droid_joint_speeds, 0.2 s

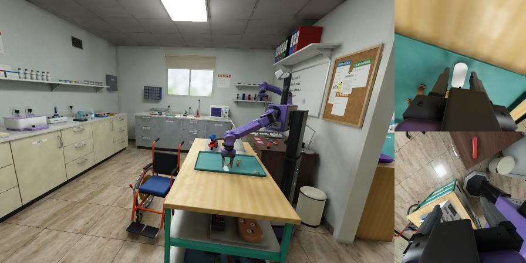R joints 156 52 64 112 90 128 -100, 360 -200 460, 0 0 -100, -94 -35 0, 94. L joints 93 113 59 56 -52 -78 98, 110 805 43, 0 0 -100, 69 72 0, 49. Torso joints 823. Base. Camera -486 1751 523, 68 -70 -22, -71 -70 5

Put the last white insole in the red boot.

[0.01, 0.01, 0.00, 0.01, 0.00, 0.00, 0.00, 0.00, 0.17, -0.13, -0.41, -0.18, 0.14, 0.20, -0.17, 0.48, 0.000, 0.000, 0.000, 0.00]
